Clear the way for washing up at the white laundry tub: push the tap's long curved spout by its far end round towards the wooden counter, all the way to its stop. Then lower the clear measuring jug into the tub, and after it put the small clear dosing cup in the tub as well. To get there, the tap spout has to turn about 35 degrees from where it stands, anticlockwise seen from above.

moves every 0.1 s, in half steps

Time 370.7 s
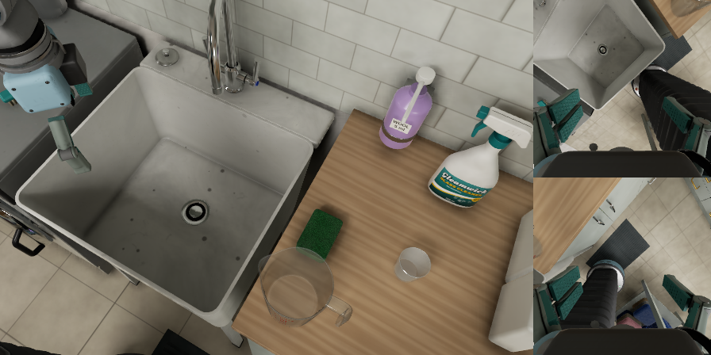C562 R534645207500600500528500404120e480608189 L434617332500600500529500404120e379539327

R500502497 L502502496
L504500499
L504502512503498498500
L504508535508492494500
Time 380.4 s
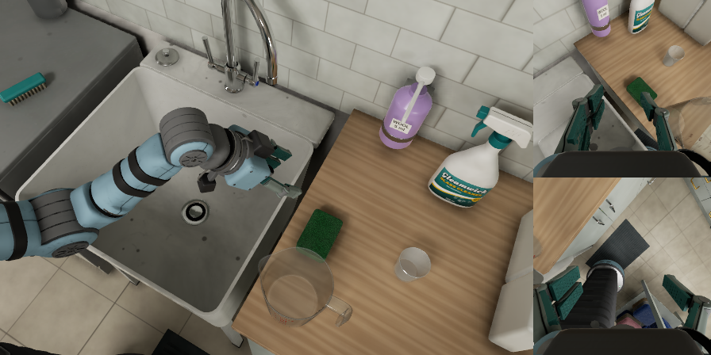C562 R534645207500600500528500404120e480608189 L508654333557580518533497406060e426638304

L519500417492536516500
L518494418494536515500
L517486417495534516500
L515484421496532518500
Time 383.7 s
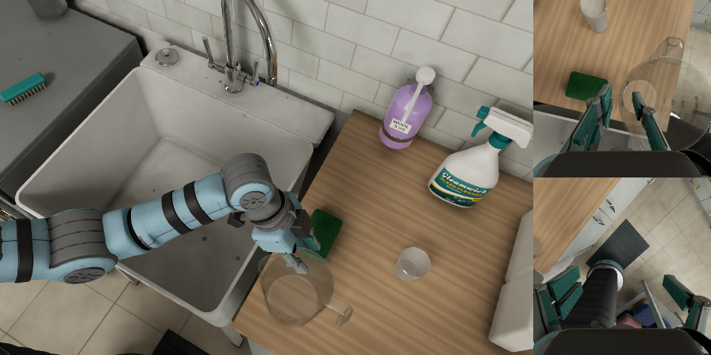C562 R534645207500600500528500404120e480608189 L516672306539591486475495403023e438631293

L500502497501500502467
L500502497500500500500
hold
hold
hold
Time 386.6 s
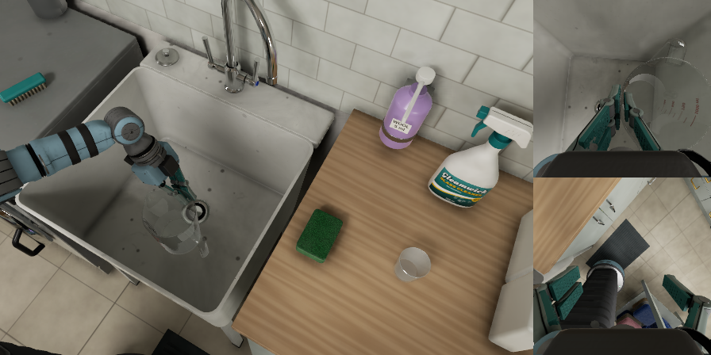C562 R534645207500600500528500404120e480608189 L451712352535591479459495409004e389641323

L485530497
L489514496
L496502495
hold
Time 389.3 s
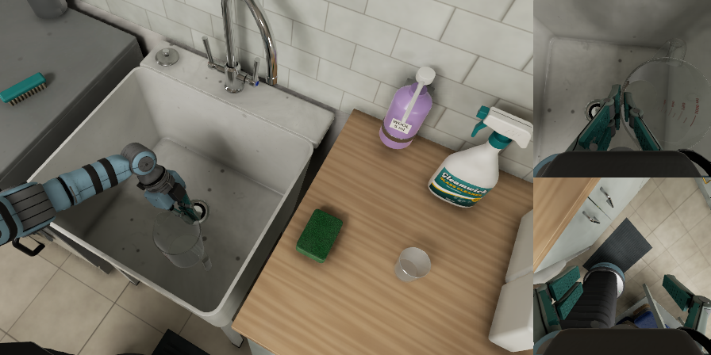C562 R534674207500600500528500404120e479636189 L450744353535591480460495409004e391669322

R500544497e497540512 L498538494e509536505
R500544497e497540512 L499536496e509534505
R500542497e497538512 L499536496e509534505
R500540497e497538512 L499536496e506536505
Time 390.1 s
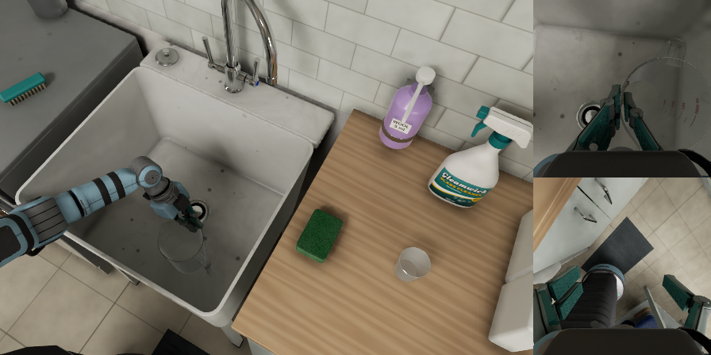C562 R534687207500600500528500404120e480649189 L450757353535591480460495409004e389683323

L499498496
hold
hold
L499502496
L498506494
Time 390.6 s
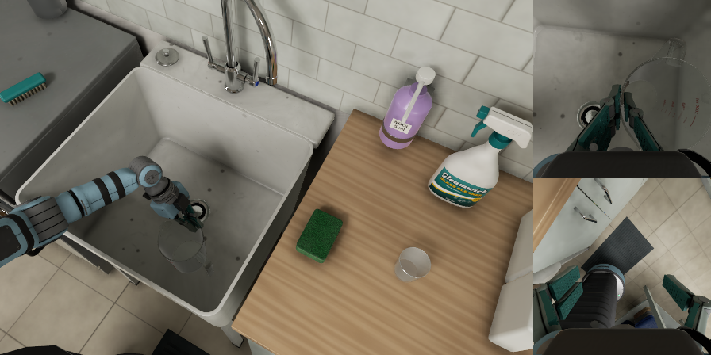C562 R534687207500600500528500404120e479649189 L450757353535591480460495409004e390683323

L498508494
L498510494
L498510494
L498510494
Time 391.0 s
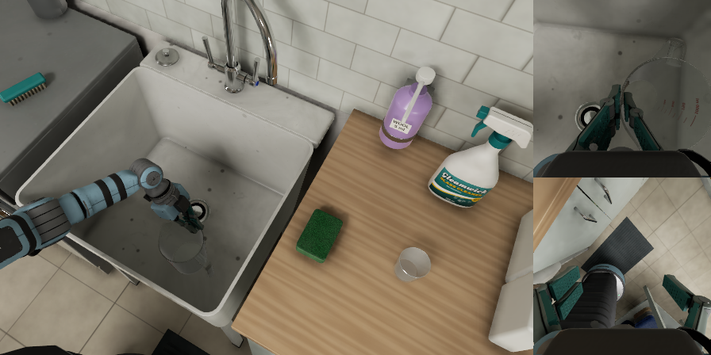C562 R534687207500600500528500404120e479650189 L450759353535591480460495409004e391683322

L498508494
L498496494
hold
L500498497
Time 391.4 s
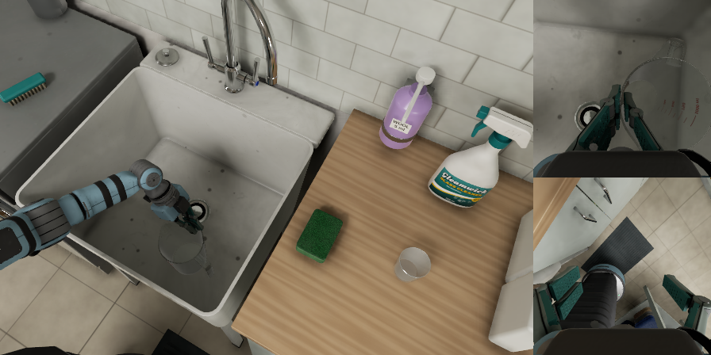C562 R534687206500600500528500404120e479650189 L450759352535591480460495409004e391683322

R502502499
hold
hold
L498498494500500500540
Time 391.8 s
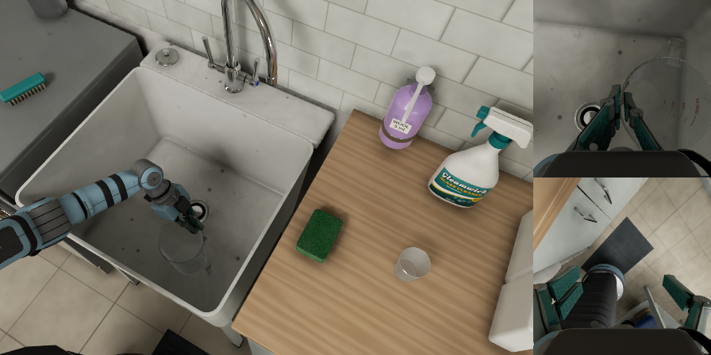C562 R534687207500600500528500404120e480649189 L450760353535591480460495409004e392683322

L499498496500500500540
L499498496500500500540
L499498496500500500534
hold
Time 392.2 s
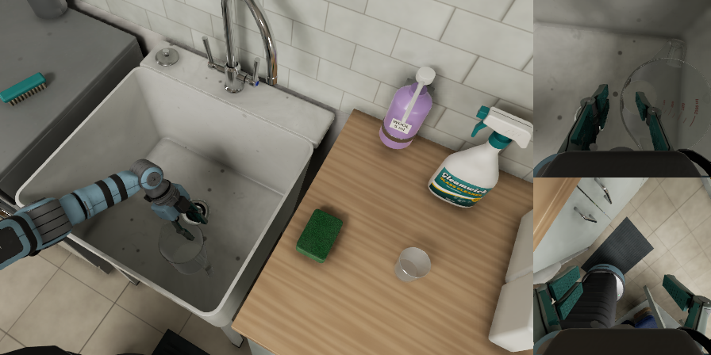C562 R534687207500600500528500404120e479649189 L450760353536591480460495409050e392683322

hold
L499496496
L498478497
L498452497
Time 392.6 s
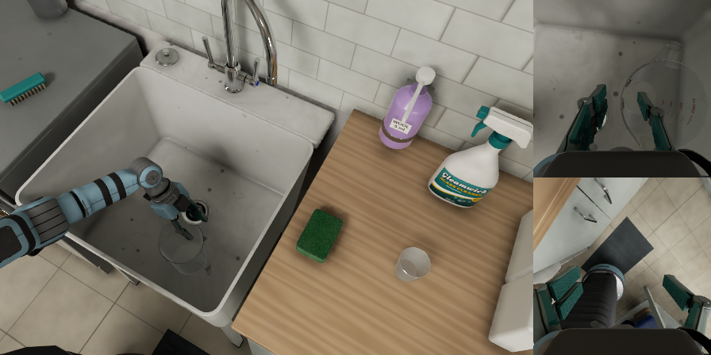C562 R534687207500600500528500404120e479649189 L450756353535591480460495408050e391683322

L506426495499498498500
L517410489498498497540
L540408480496496495540
L562414472497492492540
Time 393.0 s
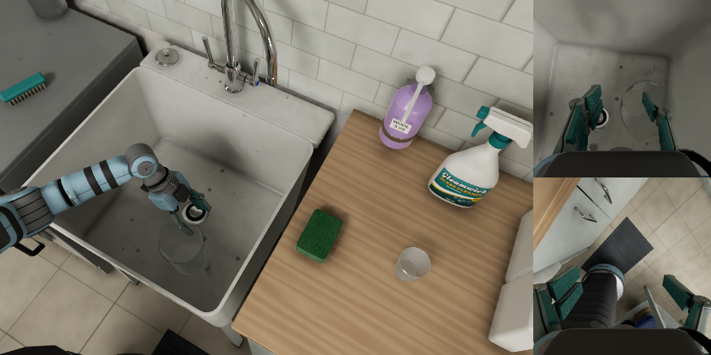C562 R533687207500600500528500404120e480649189 L455738351539590481463496407074e384680326

L577422469495490491530
L583426467494490489500
L584428465494490489500
L583430467497490490500
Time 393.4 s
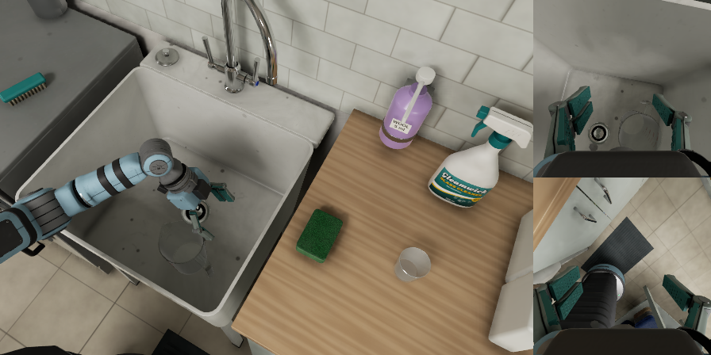C562 R534687207500600500528500404120e480649189 L473722344546587482470496405095e392679325

L586428464496488488500
L583430464496488488500
L582430465499488488500
L582428465499488488500
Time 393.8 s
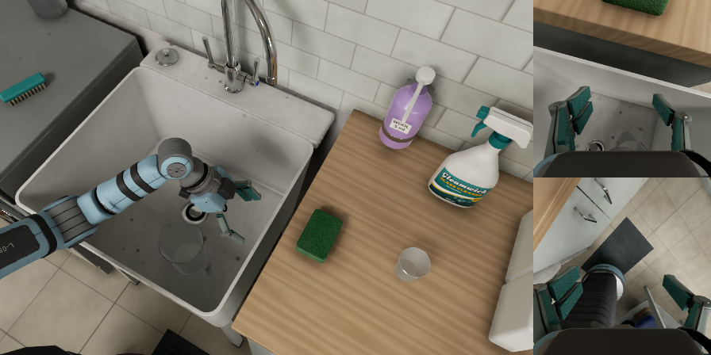C562 R534687207500600500528500404120e479649189 L490707338554583485479496402095e406679321

L582426465499486486500
L580428463499486486500
L579426462499486486500
L578426463500484487500
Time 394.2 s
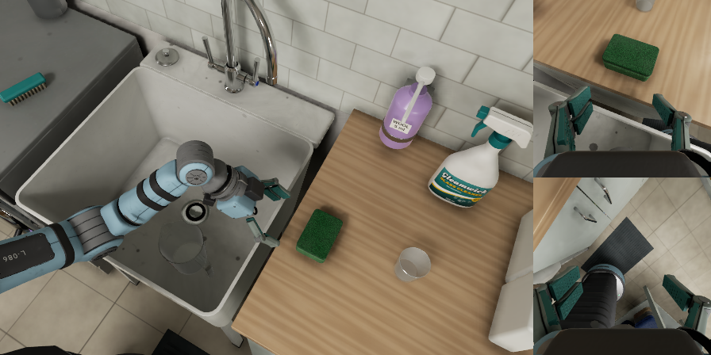C562 R534687207500600500528500404120e479649189 L507691331563577490489497401095e421675314

L576426464502484486500
L575424463501484484500
L575424463501482484500
L573424464502482483500
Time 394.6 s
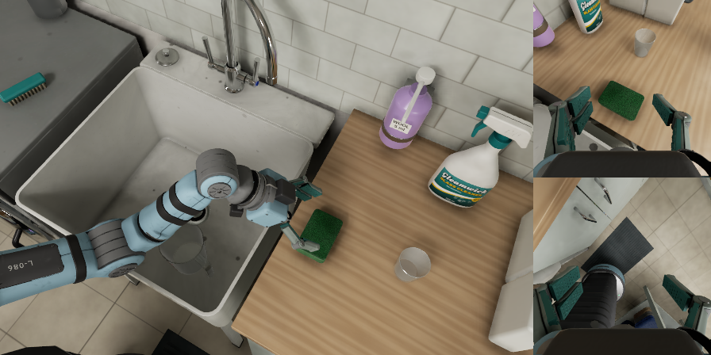C562 R534687207500600500528500404120e479649189 L523674323570571499501498400095e435668305

L576422464503482480500
L574424466504480479500
L576422464506478478500
L575422463506478475500
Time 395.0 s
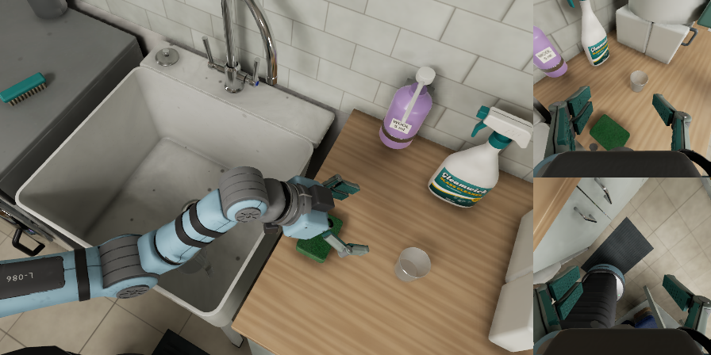C562 R534687207500600500528500404120e479649189 L538657316579560511515499401095e445658294

L569420462506478472500
L565420460506480472500
L558428461508482474500
L549438465509484475500
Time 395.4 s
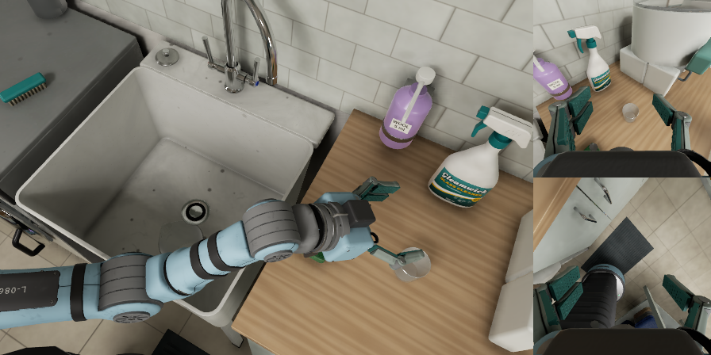C562 R534687206500600500528500404120e479649189 L551641308586545525528500404095e452648283

L538452471507486480500
L530466477505490484500
L520484487503494490500
hold
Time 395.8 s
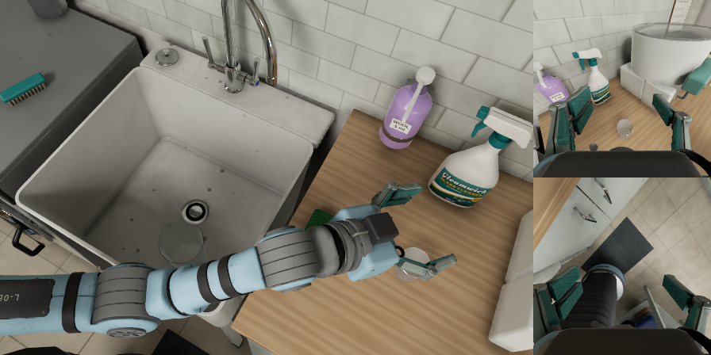C562 R534687206500600500528500404120e479649189 L556634304588536532535500406095e454642277

hold
hold
hold
hold
L503504498
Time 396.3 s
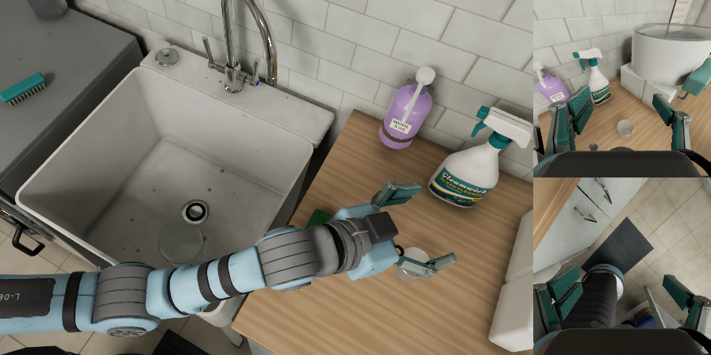C562 R534687207500600500528500404120e479649189 L556635305588536532534500406095e454642277

L504506499
hold
hold
L502502499
hold
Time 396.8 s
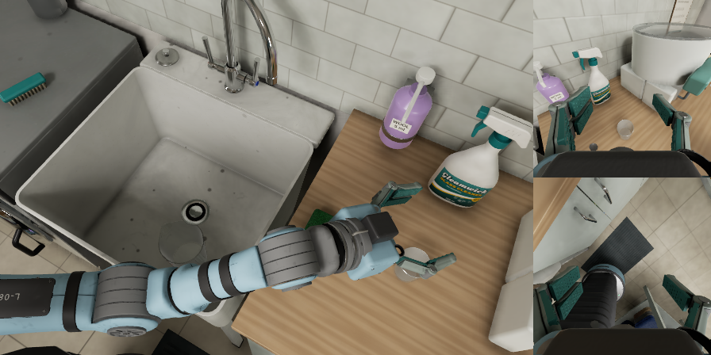C562 R534687207500600500528500404120e479649189 L556635305588536532534500406095e454642278

R500504497 L503504498
R500512497e497510512 L503512498e499516511
R502526499e499522511 L503526498e499530511
R502542499e499536511 L503540498e499544511
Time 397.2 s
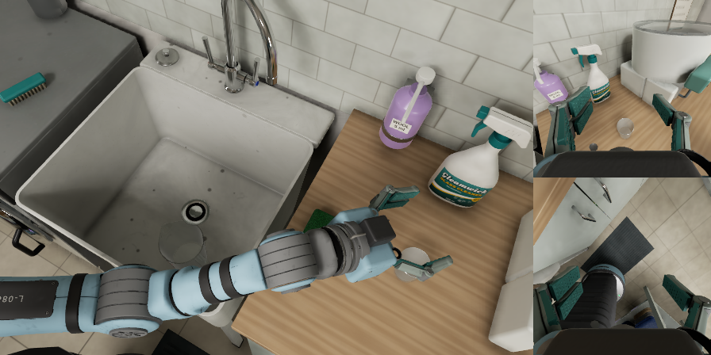C562 R533691207500600500528500404120e479652189 L556639305588536532534500406095e454645278

R502550499e496544511 L503548498e497552510
R502558499e496550511 L502558499e496560511
R502556499e496548511 L502556499e497558510
R500552497e497546510 L502552499e497554510
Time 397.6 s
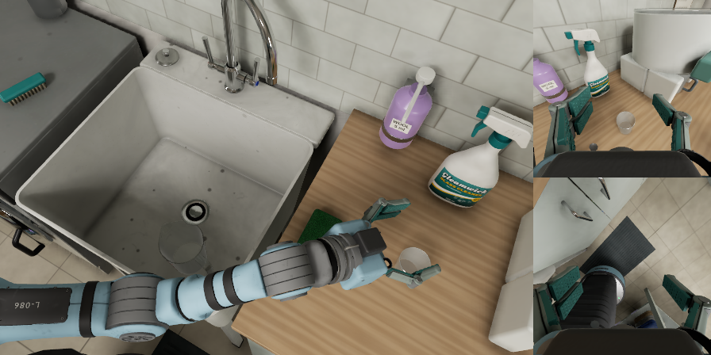C562 R534702207500600500528500404120e479662189 L556650305588536532534500406095e453655278

R500546497e497544510 L503546498e497548510
R500544497e497542510 L502542496e499546511
R502544499e497540510 L502542496e497546510
R502544499e497540510 L502544499e497548510
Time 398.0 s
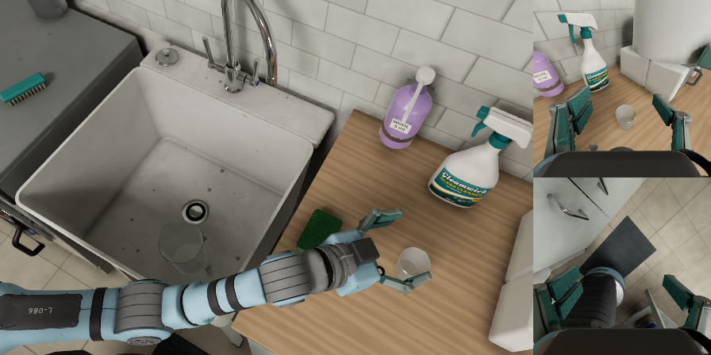C562 R534711207500600500528500404120e479672189 L556659305588536532534500406095e453665278

R502546499e497542510 L502546499e499548511
R500546497e497544510 L502544499e499548511
R500540497e497540510 L503540498e500544510
R500532497e500534510 L503532498e500538510
